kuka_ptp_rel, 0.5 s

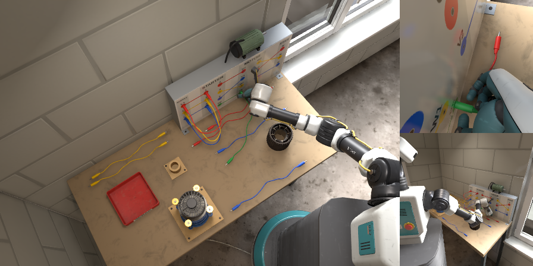R joints 16 43 70 21 -75 149, 457 -642 37, 71 -9 -70, -64 -51 -57, 13, tips 17 27 107, 17 66 108, 6 44 70, -10 41 62, -22 40 56. Torso joints 422. Base. Camera 486 140 1418, 10 -38 -92, -99 -14 -5

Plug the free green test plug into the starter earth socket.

PTP_REL {A1 -5.31, A2 3.03, A3 6.90, A4 3.03, A5 -1.84, A6 3.80}
GRIP(11.7)
SET_middle({middle_x 0.0, middle_y -0.1, middle_z 1.4})
SET_ring({ring_x 0.1, ring_y -0.3, ring_z 3.5})
SET_little({little_x 1.0, little_y -0.7, little_z 2.7})
